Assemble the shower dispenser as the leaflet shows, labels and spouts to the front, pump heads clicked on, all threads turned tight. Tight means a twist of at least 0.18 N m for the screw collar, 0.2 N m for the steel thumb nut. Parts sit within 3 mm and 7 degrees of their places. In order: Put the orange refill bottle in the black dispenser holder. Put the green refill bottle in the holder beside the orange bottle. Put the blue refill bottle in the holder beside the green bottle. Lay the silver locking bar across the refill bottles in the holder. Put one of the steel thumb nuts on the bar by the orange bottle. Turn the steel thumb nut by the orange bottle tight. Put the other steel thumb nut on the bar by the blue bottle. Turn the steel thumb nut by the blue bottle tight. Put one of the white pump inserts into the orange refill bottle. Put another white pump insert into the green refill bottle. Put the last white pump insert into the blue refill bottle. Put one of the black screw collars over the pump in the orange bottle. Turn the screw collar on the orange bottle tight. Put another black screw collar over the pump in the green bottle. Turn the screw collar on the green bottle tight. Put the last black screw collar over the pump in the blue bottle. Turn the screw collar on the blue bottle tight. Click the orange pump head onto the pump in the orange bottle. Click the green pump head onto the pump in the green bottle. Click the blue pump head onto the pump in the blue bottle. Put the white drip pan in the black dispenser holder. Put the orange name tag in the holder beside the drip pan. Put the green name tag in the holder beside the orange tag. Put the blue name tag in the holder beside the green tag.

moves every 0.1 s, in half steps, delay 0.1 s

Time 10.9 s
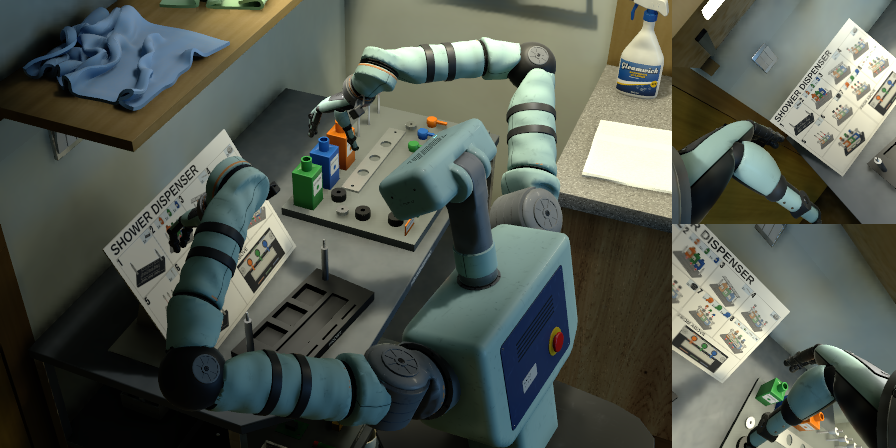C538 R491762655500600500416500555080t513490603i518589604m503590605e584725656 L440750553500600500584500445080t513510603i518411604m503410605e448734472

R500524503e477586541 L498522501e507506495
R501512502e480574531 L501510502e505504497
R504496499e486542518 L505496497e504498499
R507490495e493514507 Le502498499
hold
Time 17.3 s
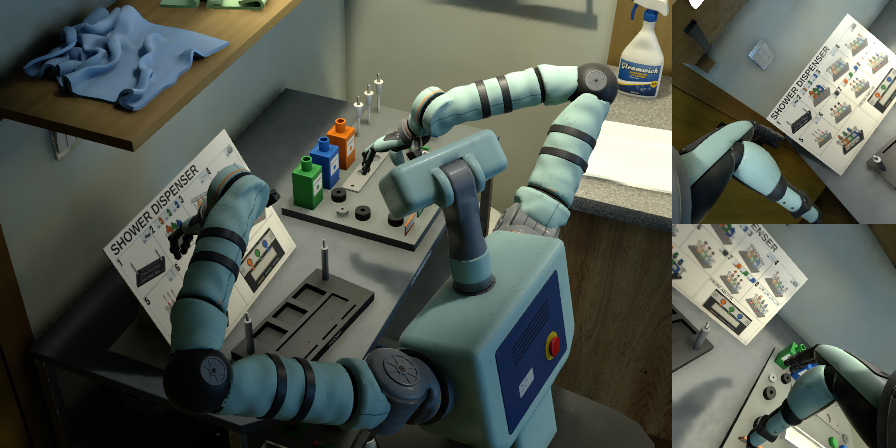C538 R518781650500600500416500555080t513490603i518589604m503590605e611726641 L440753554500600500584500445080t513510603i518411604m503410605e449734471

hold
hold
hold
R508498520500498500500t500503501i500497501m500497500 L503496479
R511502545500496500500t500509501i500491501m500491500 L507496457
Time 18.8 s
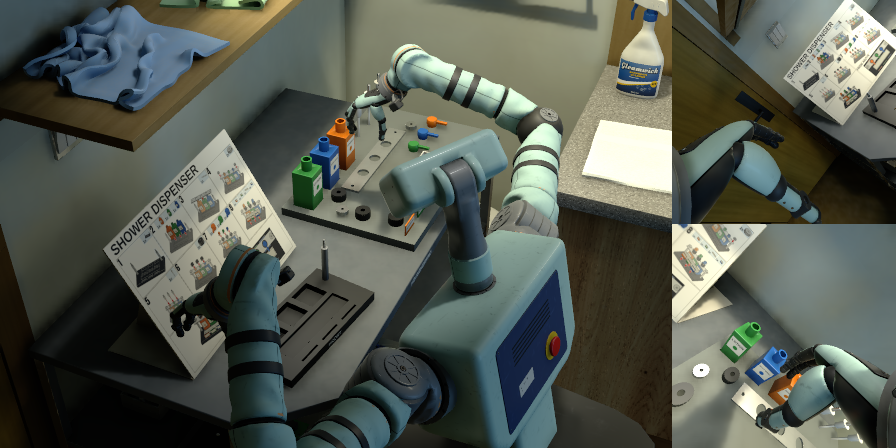C538 R508786703500600499411501546058t513505605i518575606m503576605e596765666 L447753505500600501584501445080t513510603i518411604m503410605e477748432

R456512596504498500500 L509498431e541532475
R457514595 L505498453e524520487
R464520580 L502496477
R473528560
R486532533
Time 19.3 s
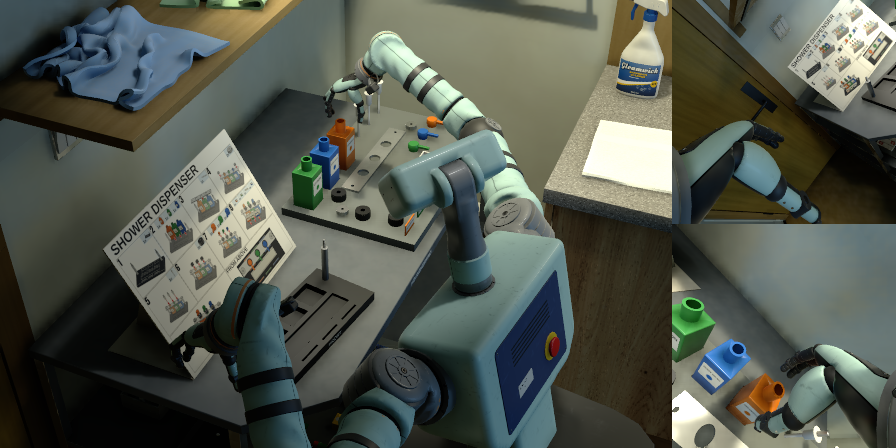C538 R496793728500600499410501544062t513502604i518577606m503577605e563772668 L449753492500600500584500445080t513510603i518411604m503410605e488756425

R497530512502500501500 L504498497
R503516504502500501500
R503504499
hold
hold
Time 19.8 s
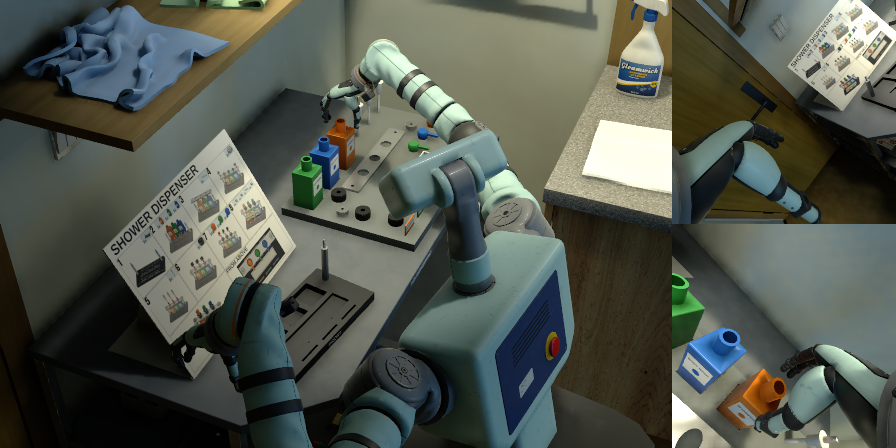C538 R495797730500600500410500544062t513502604i518577606m503577605e562774668 L449753492500600500584500445080t513510603i518411604m503410605e488756425

hold
hold
L503496499
L504494497
L504494497
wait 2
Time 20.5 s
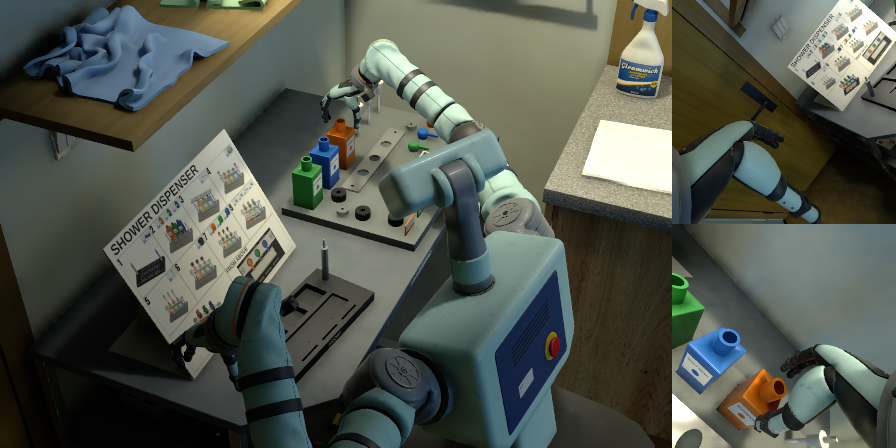C538 R495797730500600500410500544062t513502604i518577606m503577605e562774668 L449752492500600500584500445080t513510603i518411604m503410605e488756426

R500510496
R498522495
R500526496500498500500
R502524496t500504500i500499500m500497500
R502522496t500506500i500493500m500495500
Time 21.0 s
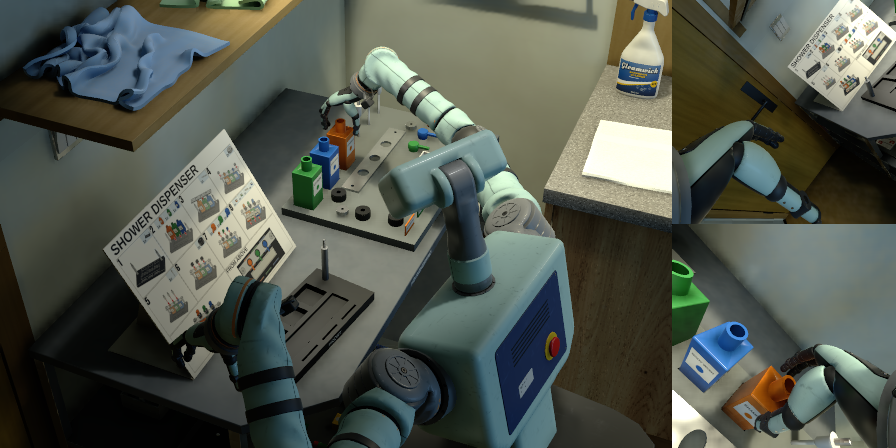C538 R495803730500600500410500543062t513502604i518577606m503577605e563776668 L449752492500600500584500445080t513510603i518411604m503410605e488756426

R502518496t500506500i500490500m500495500
R504510497t500505500i500497500m500495500
Rt500505500i500496500m500495500
R501498498t500506500m500499500
Rt501518498i500487498m500495499
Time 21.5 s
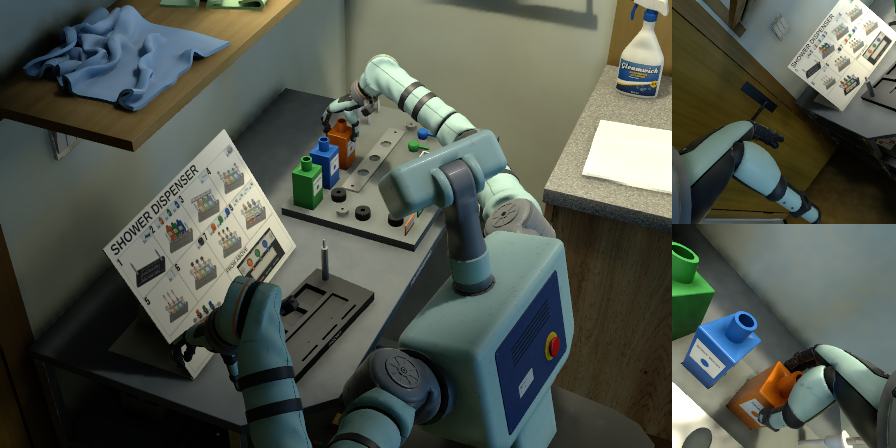C538 R495806730500600500410500543047t513509604i518569606m504570605e564779668 L449752492500600500584500445080t513510603i518411604m503410605e488756426

R501494498t502529493i499481496m500491498
R502478496t502526494i499482497
R502460496t502524495m500491498
R501438489t502520497i500485498m500492499
R498418481t501515498i500488499m500495500
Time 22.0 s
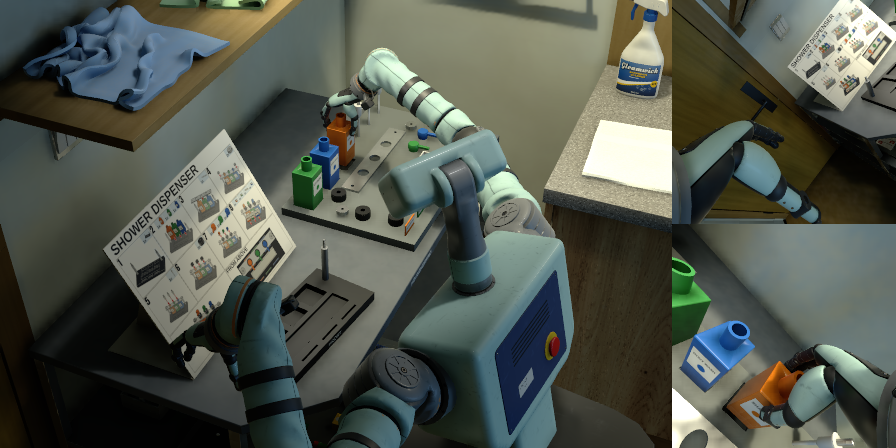C538 R494799729500600500410500543044t513511604i517568605m503569605e563775668 L449752492500600500584500445080t513510603i518411604m503410605e488756426

R496406476500502500500t501511499i500491499m500496500
R494400471t500508499i500493499m500497499
R493408463t500507499i500495499m500498499
R492424456t500506500i500496500
R488448443500502500500t500509499i500494500
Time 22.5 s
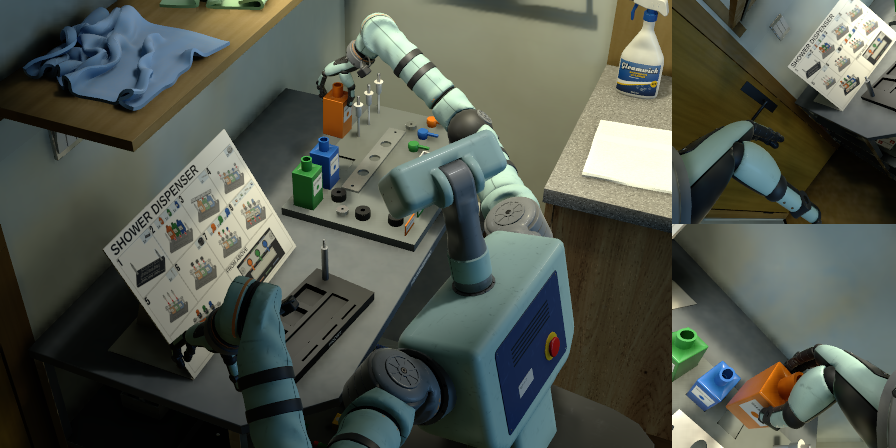C538 R493777721500600500410500544046t513510604i518568605m503569605e561766668 L449752492500600500584500445080t513510603i518411604m503410605e488756426

R486472429t501512499i500492500m500497500
R480490413500502500500t501515498i500490499m500496500
R478496403t501515498
R476498397497502501500
R475500395497504501500t501513498i499491499
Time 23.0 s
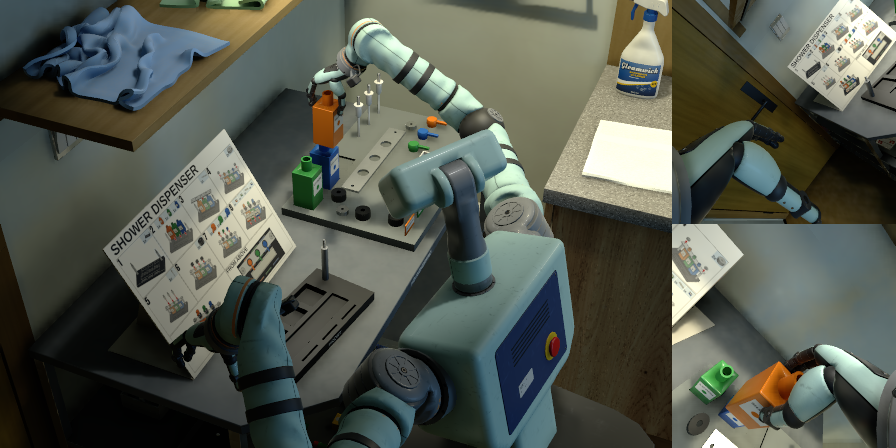C538 R487772697500600501411499546045t512511604i518568606m503569605e568766669 L449752492500600500584500445080t513510603i518411604m503410605e488756426

R475504395t501512499i499492499
R476508397497502501500t501511499
R475516399497502501500
R477522400497502501500t501511499i500493499m500497499
R477524400498502499500
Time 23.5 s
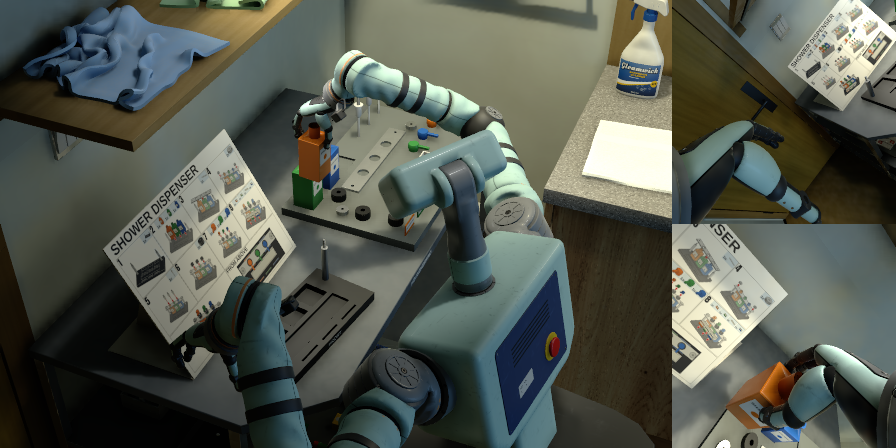C538 R480775671500600501413499549045t513510604i517568605m503569605e567765669 L449752492500600500584500445080t513510603i518411604m503410605e488756426

R475524399498502499500
R476524402497502501500
R476524402497502501500
R479524401498502499500
R479524401500502500500
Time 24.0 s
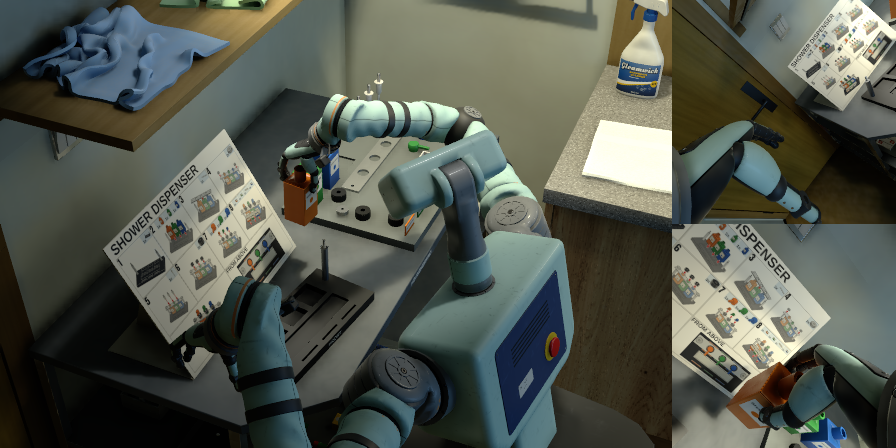C538 R474783644500600501414500551046t513510604i517568605m503569605e557764667 L449752492500600500584500445080t513510603i518411604m503410605e488756426

R476524402499504502500
R476524402
R478522403498502499500
R478522403498502499500e426496460
R478524403499502502500e425498453
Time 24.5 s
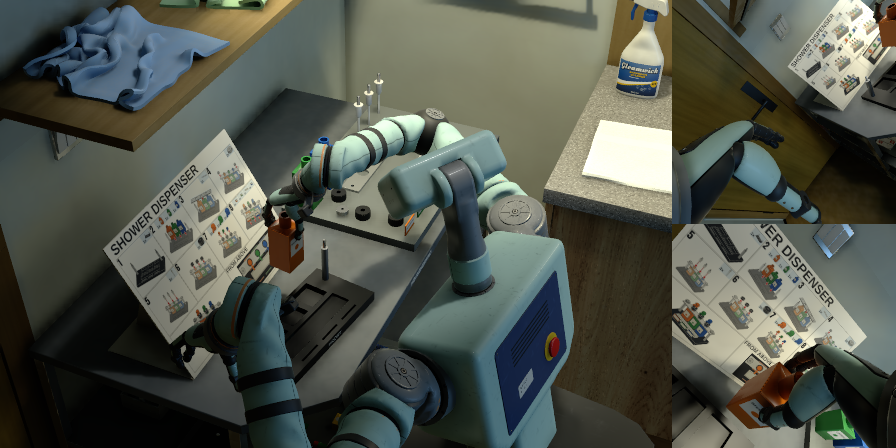C538 R466791614500600501416500554046t513510604i517568605m503569605e535760657 L449752492500600500584500445080t513510603i518411604m503410605e488756426

R480524404499502502500e430496448
R481522406e434494444
R481522411500502500500e437496441
R486518429
R490516451
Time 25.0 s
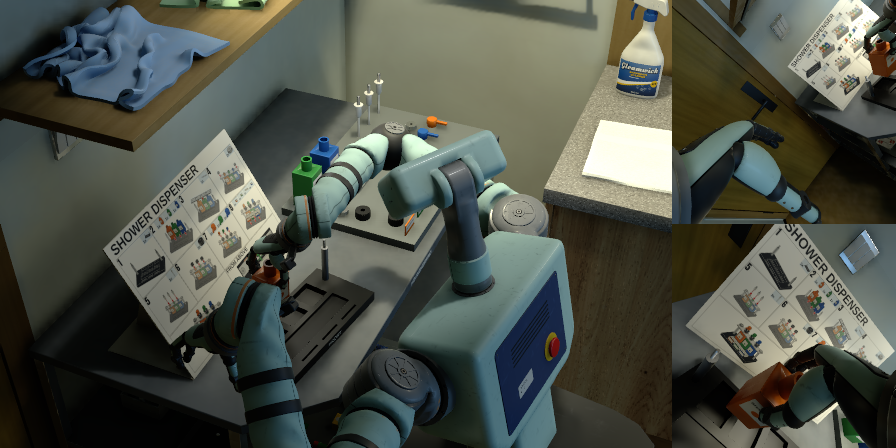C538 R461798589500600501417500556046t513510604i517568605m503569605e517758641 L449753491500600500584500445080t513510603i518411604m503410605e488756426

R497520474
R502522492
R504514500
hold
hold
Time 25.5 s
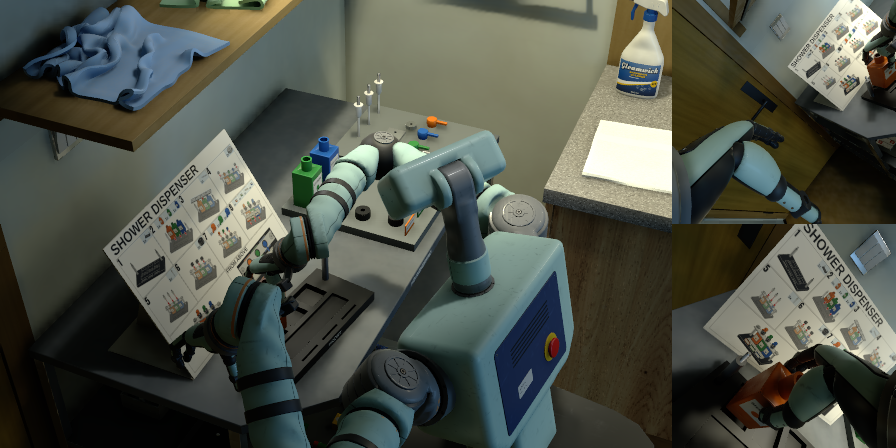C538 R460803586500600501417500556046t513510604i517568605m503569605e515760639 L449752492500600500584500445080t513510603i518411604m503410605e488756426

hold
R502496501
hold
Rt500512499
hold
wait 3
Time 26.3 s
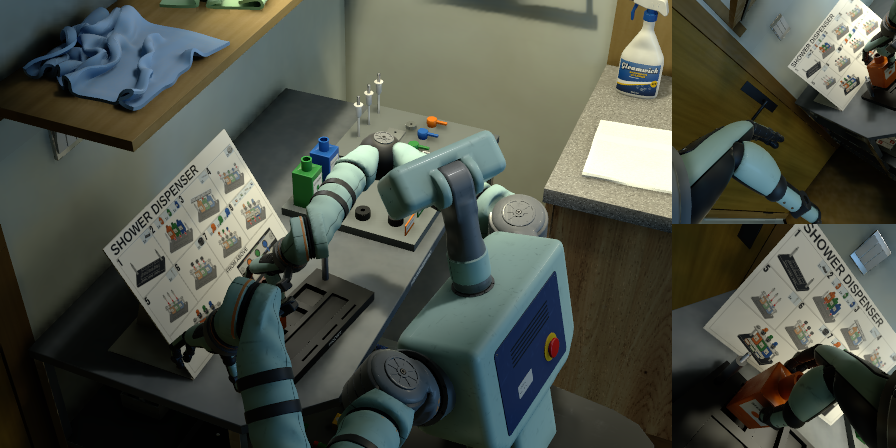C538 R460803586500600501417500556046t512510604i517568605m503569605e515760639 L449753492500600500584500445080t513510603i518411604m503410605e488756426

R504498502
hold
R504496502
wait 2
R501504498496500498500
R501510498495500496500
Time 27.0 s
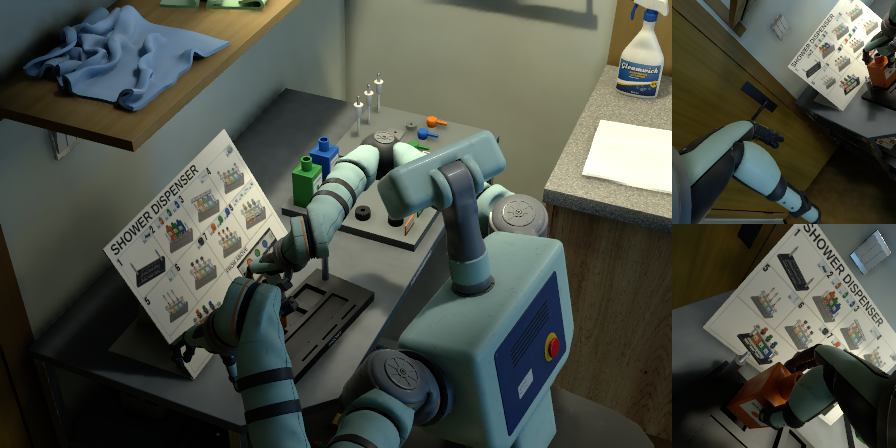C538 R460803586501600500417501556046t512510604i517568605m503569605e515761639 L449752492500600500584500445080t513510603i518411604m503410605e488756426

R501514498
R503516499
R504516500
R504514500
R502506501
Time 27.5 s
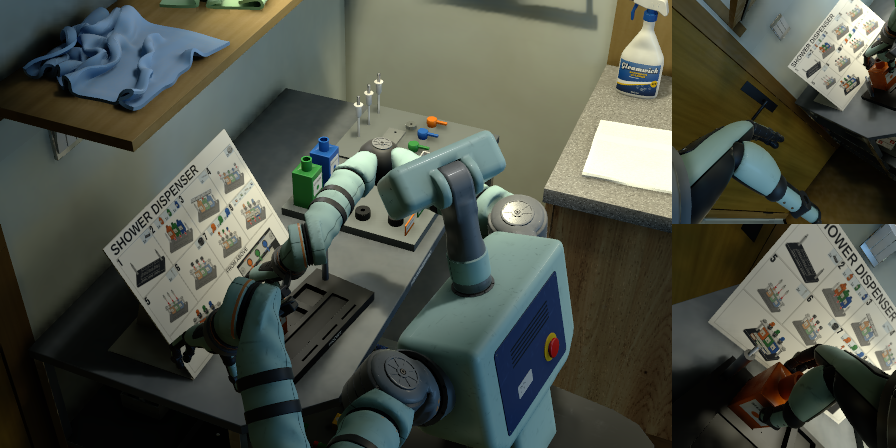C538 R460808586502600499417502556046t512510604i517568605m503569605e515764639 L449753492500600500584500445080t513510603i518411604m503410605e488756426

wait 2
Rt500509499i500494500
R504496502t500503500i500498500m500499500
Rt500499500i500501500m500501500
Rt500499500i500501500m500502500
R503496499t500498500i500502500m500502500
Rt500498500i500503500m500503500
Rt500494500i500505500m500505500
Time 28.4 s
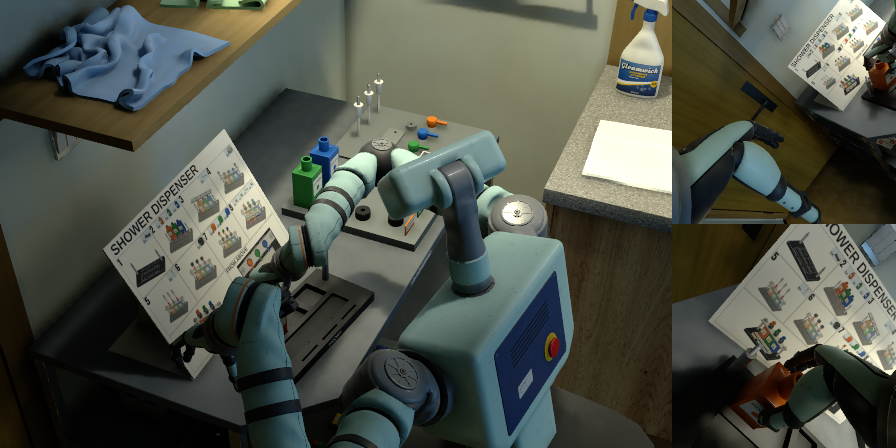C538 R460808586502600499417502556051t512508605i518571605m503572605e515764639 L449753492500600500584500445080t513510603i518411604m503410605e488756426

hold
Ri500503500
R502494501e500510500
R502478501t501500500
R504464502t501499500i500501500m500501500
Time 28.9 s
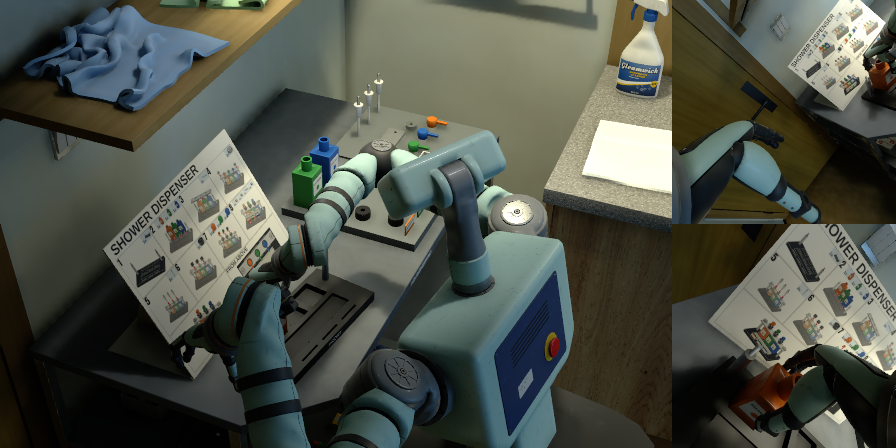C538 R459807586502600499417502556060t512503605i518575605m503576605e515764639 L449753492500600500584500445080t513510603i518411604m503410605e488756426

R506460505t500499500
R510460516i500501500
R518468536500498500500
R524476556
R531482579500496500500e554518557
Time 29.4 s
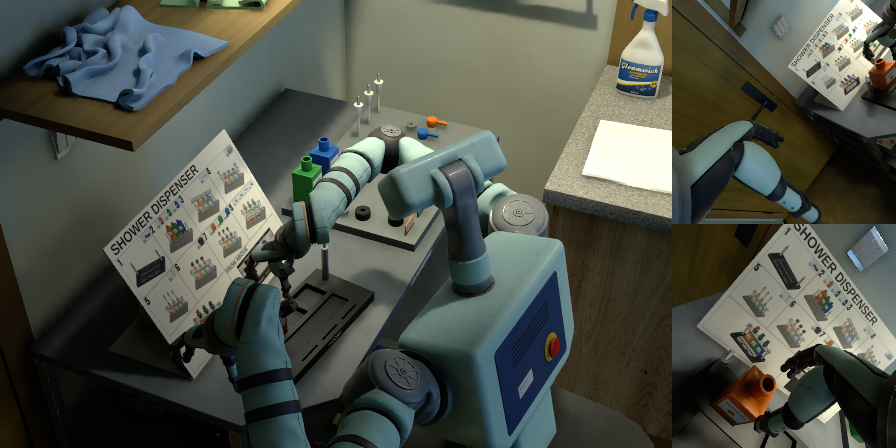C538 R462798593502600499417502555062t513502605i518576605m503576605e521759645 L449753491500600500584500445080t513510603i518411604m503410605e488756426

R534486594500496500500e567528563
R536488600500496500500e577526562
R534486601502496501500e580524554
R529486601502496501500e578524545
R527486600e576520537
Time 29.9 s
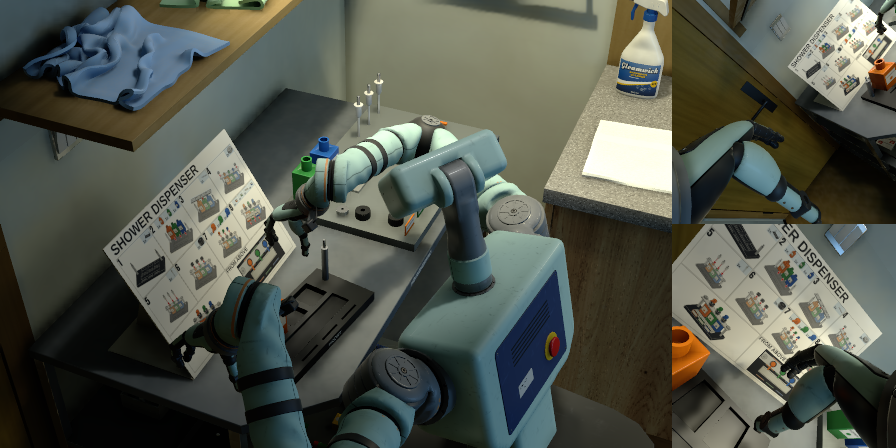C538 R471795621501600499414501551062t513502605i518576605m503576605e542766662 L449752492500600500584500445080t513510603i518411604m503410605e488756425

R525488601500498500500e572522530
R521490603502496501500
R518490604502496501500
R517490604502496501500
R515490603502496501500
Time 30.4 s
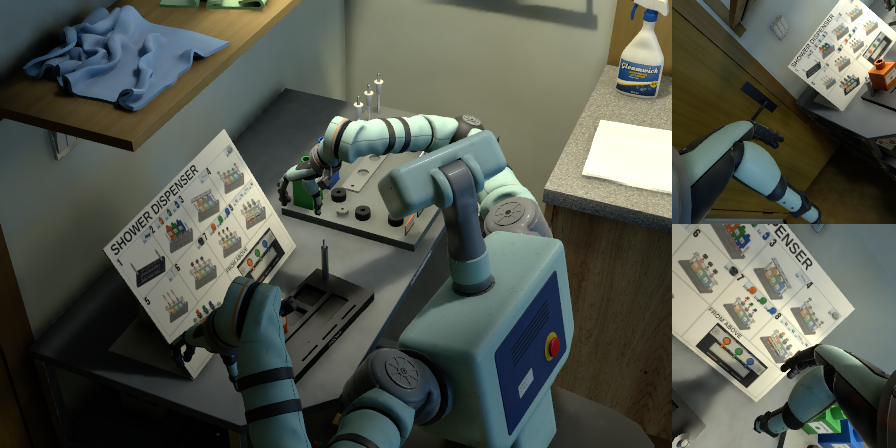C538 R475792649500600499412501548062t513502605i518576605m503576605e561770668 L449752492500600500584500445080t513510603i518411604m503410605e488756426

R512490604502496501500
R509490605502496501500
R508490604
R504492602502498501500
R500496596502496501500
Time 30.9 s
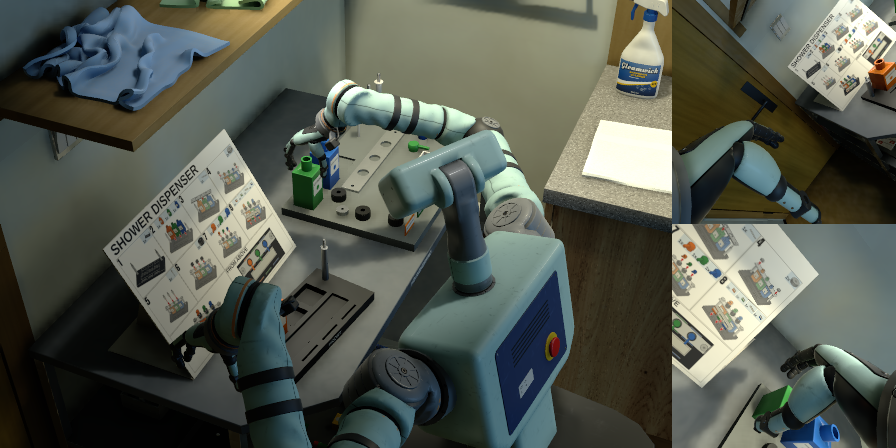C538 R477790679500600499411500545062t513502605i518576605m503576605e567772669 L449752492500600500584500445080t513510603i518411604m503410605e488756426

R498510577
R500524555
R500530531
R500528509
R501516498
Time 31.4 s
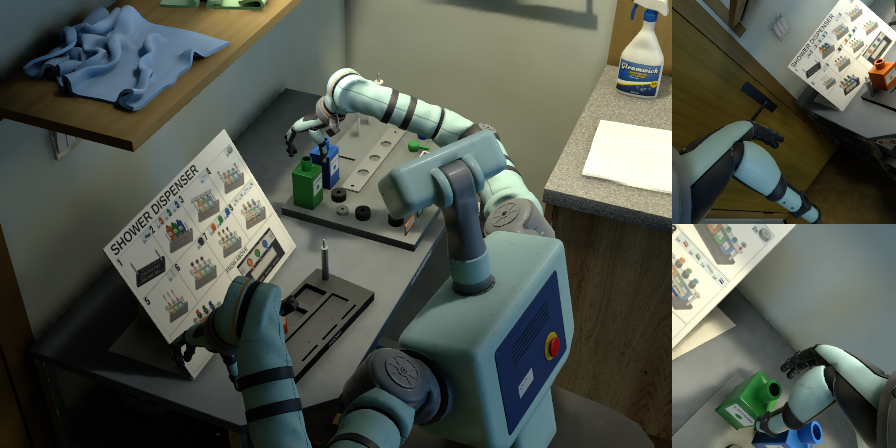C538 R477796692500600499410500544062t513502605i518576605m503576605e566775669 L449752492500600500584500445080t513510603i518411604m503410605e488756426

hold
R501498498
hold
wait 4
R502496496
hold
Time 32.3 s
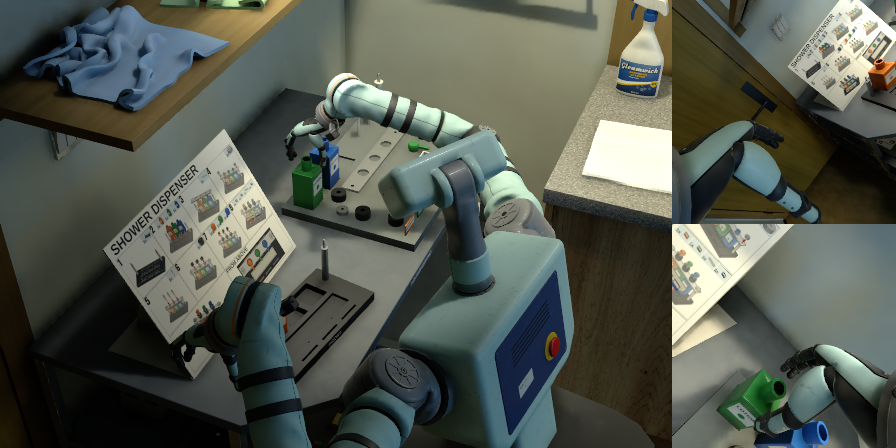C538 R476798692500600500410500544062t513502605i518576605m503576605e566777669 L449752492500600500584500445080t513510603i518411604m503410605e488756426

hold
R503500499
R501510498
R500522496500498500500
R500526496
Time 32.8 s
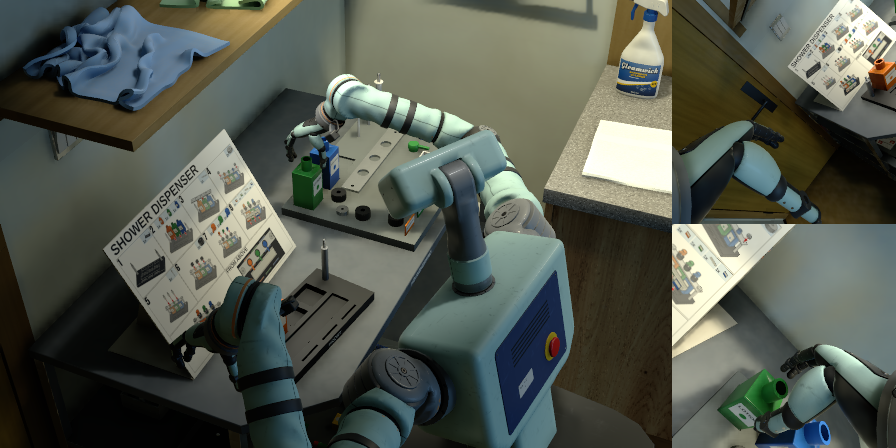C538 R476799692500600500410500544062t513502605i518576605m503576605e566777669 L449752492500600500584500445080t513510603i518411604m503410605e488756426

R501524498t500503500i500497500m500497500
R503522499t500508500i500495500m500495500
R503518499t500505500m500495500
R503510499t500504500i500495500m500495500
Rt500504500i500495500m500495500
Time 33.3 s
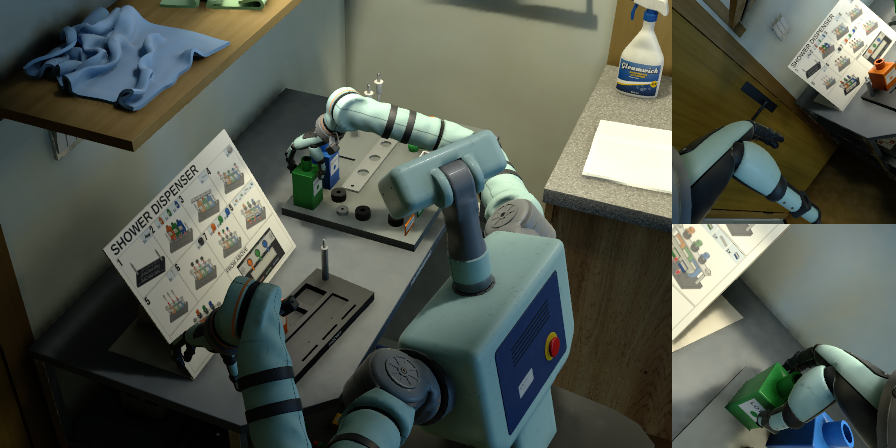C538 R476806691500600500410500543052t513507605i518572605m503572605e568781669 L449752492500600500584500445080t513510603i518411604m503410605e488756426

hold
Rt500506500i500497500m500499500
R501494498t501518498i500489499m500495499
R501478498t502529494i500482497m501491498
R503462495t502526494i500483497
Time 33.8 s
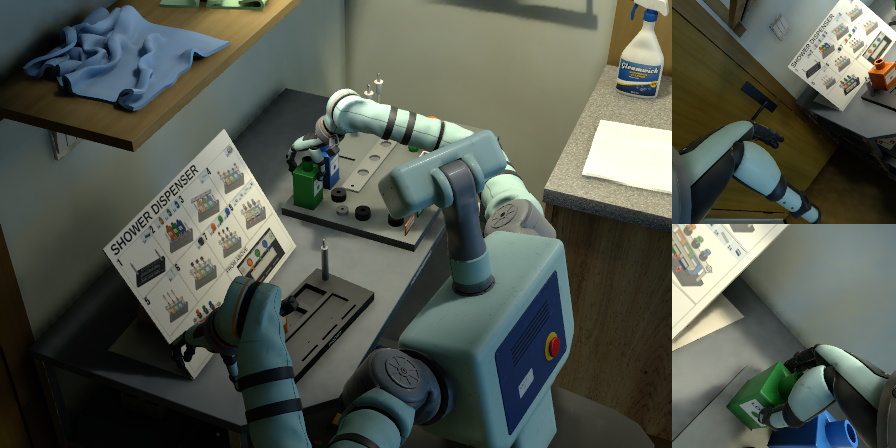C538 R476806691500600500410500543045t513511605i518568605m503569605e567780669 L449752492500600500584500445080t513510603i518411604m503410605e488756426

R502460481t502524495m500490498
R500460464502502501500t501519497i499486498m500492499
R496462440500504500500t501515498i499489499m500493499
R494460417500504500500t501511498i499492499m500495499
R493460403500504500500t501508499i500494499m500496499
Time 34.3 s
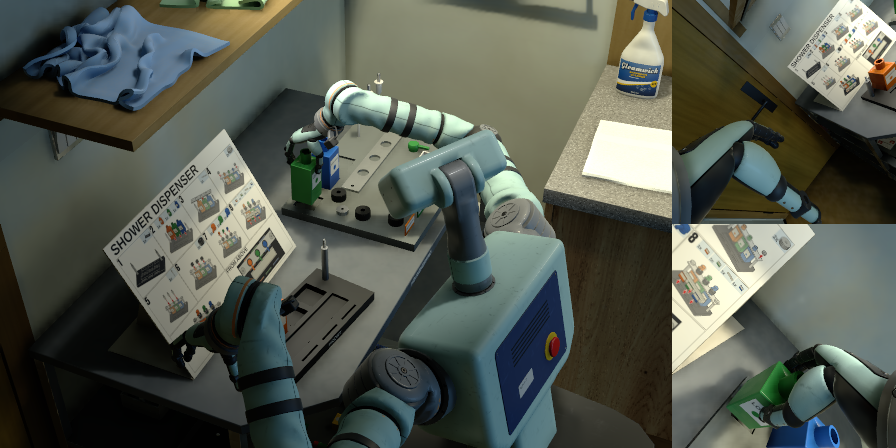C538 R475796681500600500411500545045t513511605i518568605m503569605e566775669 L449752492500600500584500445080t513510603i518411604m503410605e488756426

R494464397498504499500t501506500i500495500m500497500
R492476392498504499500t500508500m500497500e467486495
R492492392500506500500t500510499i500494500e457492493
R492504392498506499500t500513498i499492499m500495499
R492510392498504499500t501514498i499491499
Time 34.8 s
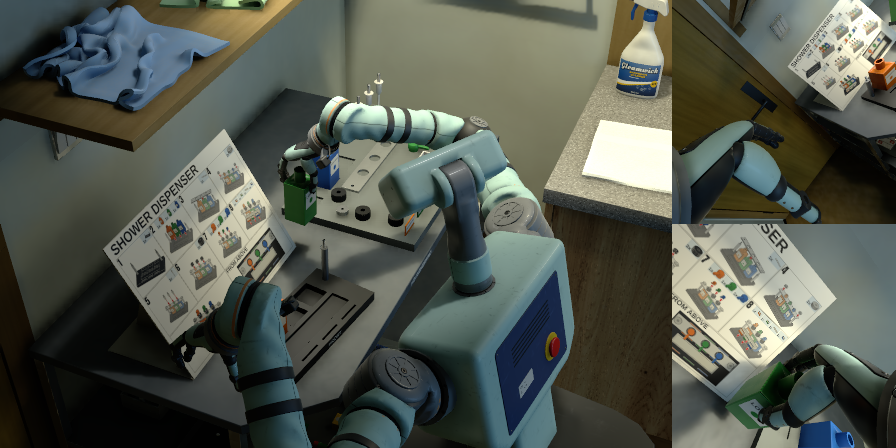C538 R473791652500600501413499550046t513510605i518568606m503568605e558770667 L449752492500600500584500445080t513510603i518411604m503410605e488756426

R492514392500504500500
R492514392500504500500t501512499i500492499
R492514392497504501500t500511499i500493499
R494514393497506501500m500496499
R493514395t500510499
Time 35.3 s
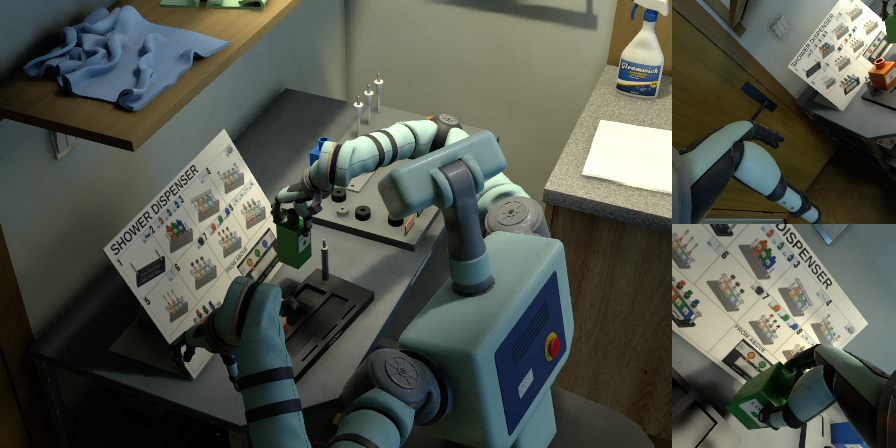C538 R471795622500600501415499553045t513510604i518568605m503568605e541765661 L449752492500600500584500445080t513510603i518411604m503410605e488756426

R495512400498504499500e427484454
R497510419i500494499
R498510444
R501518471
R503522490
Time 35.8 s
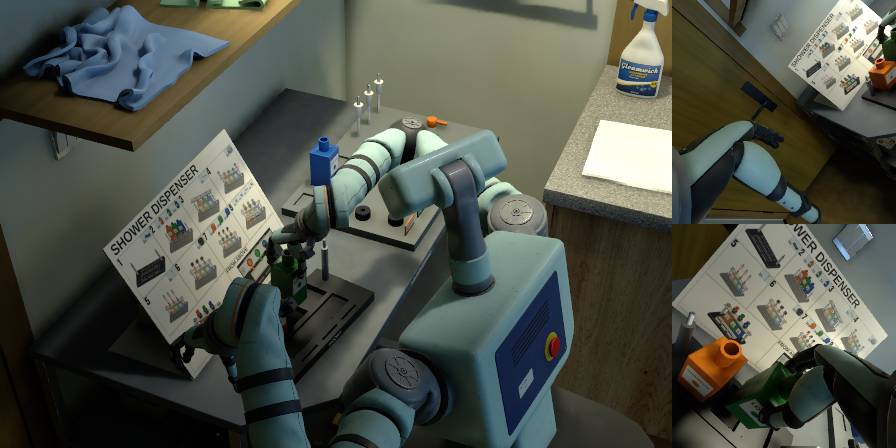C538 R469800601500600501417500556046t513510604i518568605m503568605e527762651 L449753491500600500584500445080t513510603i518411604m503410605e488755425

R503516499
hold
R503496499
hold
hold
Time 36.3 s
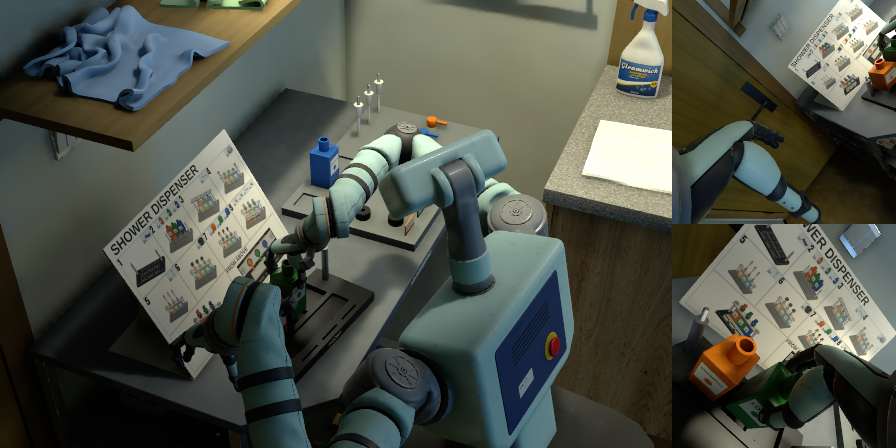C538 R469803600500600500417500556046t513510604i518568605m503568605e527763651 L449753492500600500584500445080t513510603i518411604m503410605e488756425

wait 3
R504498502
hold
hold
R504496502
hold
hold
R500504500501500498500
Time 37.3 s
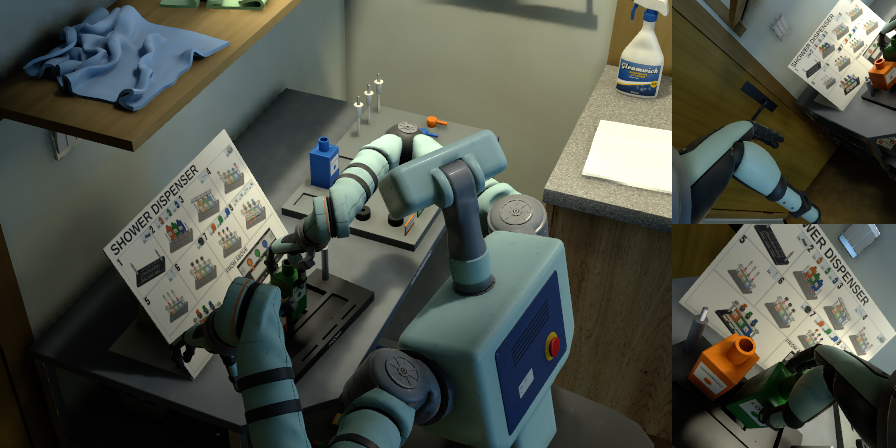C538 R469803600500600500417500556046t513510604i518568605m503568605e527763652 L449753492500600500584500445080t513510603i518411604m503410605e488756425

R498512499501500494500
R501514498
R503514499
R502516501
R504514502
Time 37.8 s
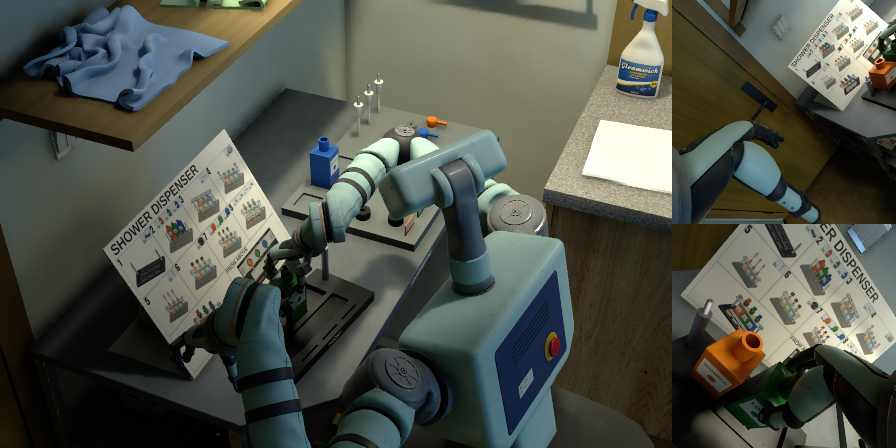C538 R469807600503600501417502556046t513510604i518568605m503568605e526766651 L449753492500600500584500445080t513510603i518411604m503410605e488756425

R504506500
hold
hold
R502498501
Rt500508500i500495500m500497500
Rt500503500i500499500m500499500
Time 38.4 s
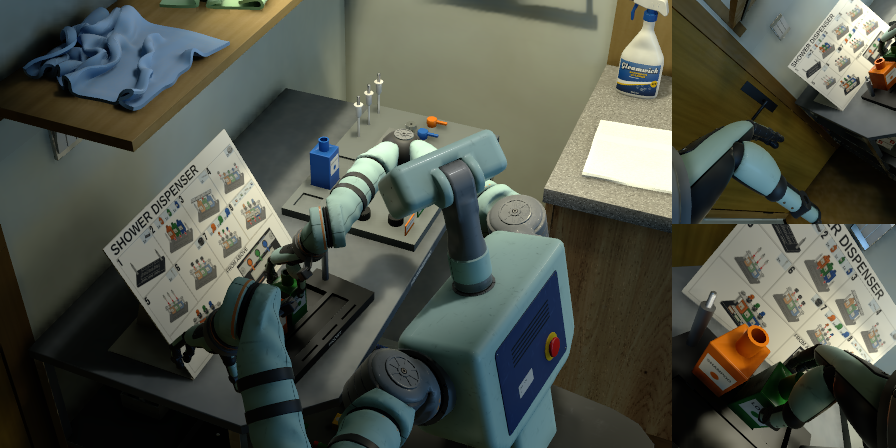C538 R469809600503600501417502556046t513510604i518568605m503568605e526767651 L449753491500600500584500445080t513510603i518411604m503410605e488756425

R504496502t500499500i500501500m500501500
Rt500499500i500501500m500501500
Rt500498500i500502500m500502500
Rt500498500i500503500m500503500
Rt500495500i500506500m500506500
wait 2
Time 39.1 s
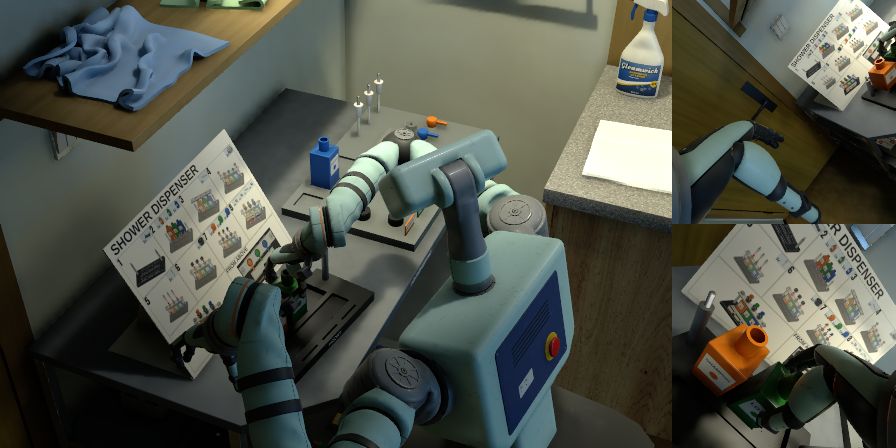C538 R469809600503600501417502556056t513505605i518574605m503573605e526767651 L449753492500600500584500445080t513510603i518411604m503410605e488756425

R503480499t500499500
R503462499
R503450504e503474499
R505442509t500499500i500501500m500501500e507474503
R507444523
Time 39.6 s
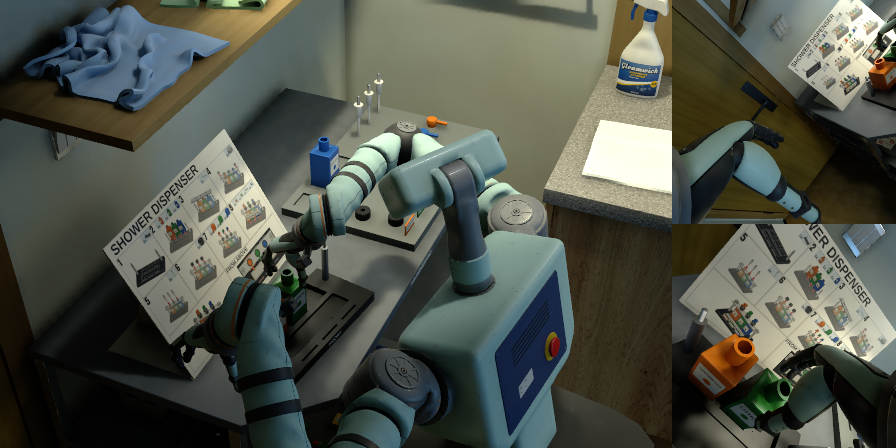C538 R469799601503600501417502556060t513503605i518575605m503576605e527761651 L449753491500600500584500445080t513510603i518411604m503410605e488756426

R509454540500498500500
R513470564
R517484584500498500500
R518492595501496503500e568540544
R518494600501496503500
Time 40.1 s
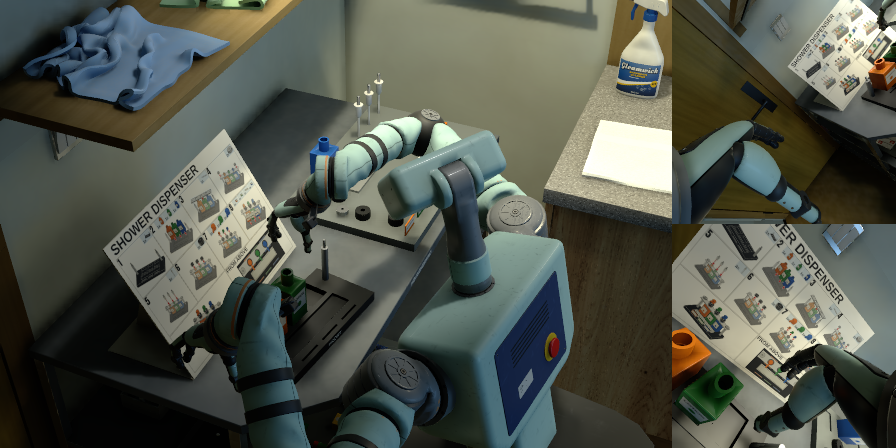C538 R471792617503600500416502554061t513502605i518576605m503576605e537760658 L449753492500600500584500445080t513510603i518411604m503410605e488756426

R518496600500496500500
R518496600500496500500
R519496603502496501500
R520494601
R520494601502498501500e550524511
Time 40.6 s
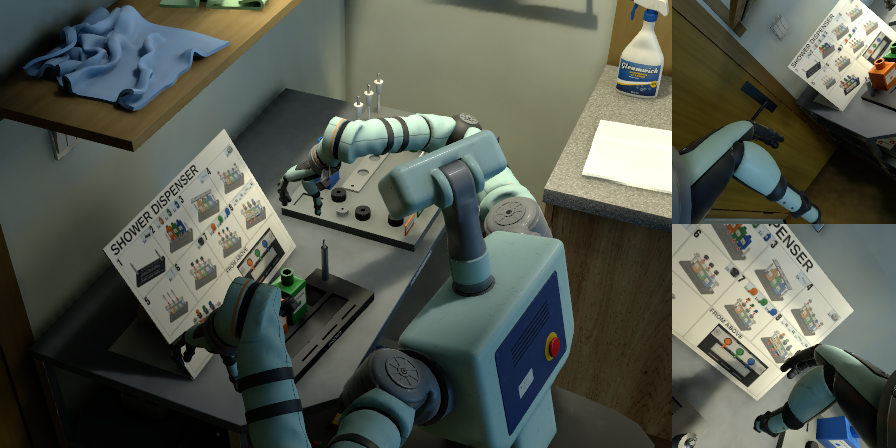C538 R475792645502600500414502550061t513502605i518576605m503576605e556769667 L449752492500600500584500445080t513510603i518411604m503410605e488756425

R518496600501496503500
R518496600
R518494600502496501500
R518494600502496501500
R518496600502496501500
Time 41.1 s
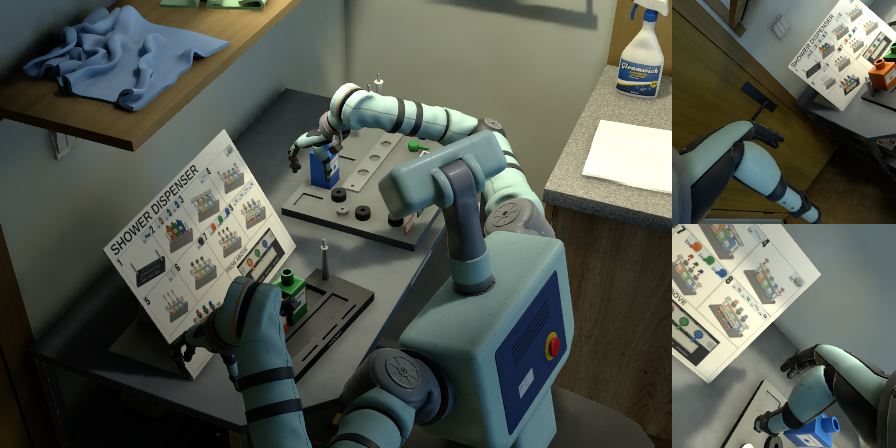C538 R480791676501600500412501547061t513502605i518576605m503576605e570773669 L449752492500600500584500445080t513510603i518411604m503410605e488756426

R518496600
R519496598501498503500
R518498595501496503500
R516500592
R513510575
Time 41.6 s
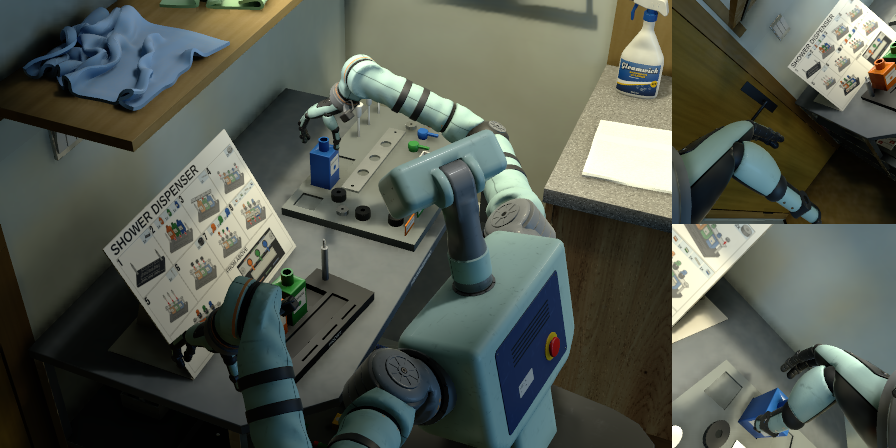C538 R484791704500600500410500544061t513502605i518576605m503576605e569775669 L449752492500600500584500445080t513510603i518411604m503410605e488756426

R509522551
R505528527
R503526508
R501514498
hold
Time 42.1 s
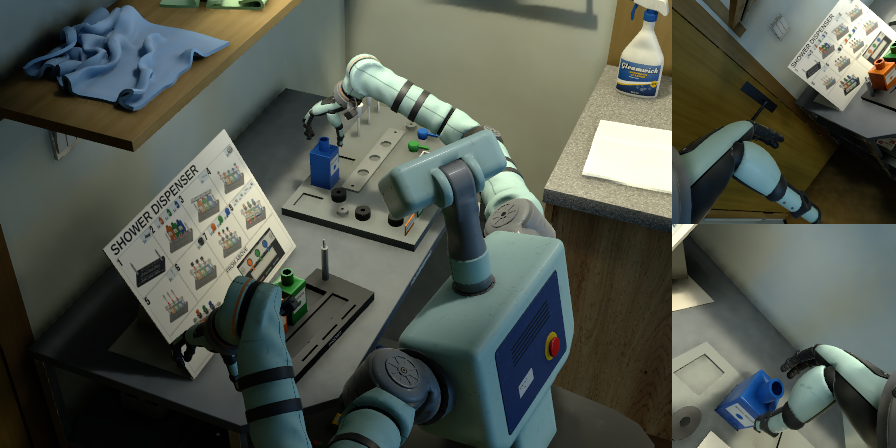C538 R486797711500600500410500544061t513502605i518576605m503576605e568778669 L449752492500600500584500445080t513510603i518411604m503410605e488756426

R502498496
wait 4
R501496498
R500496496
hold
hold
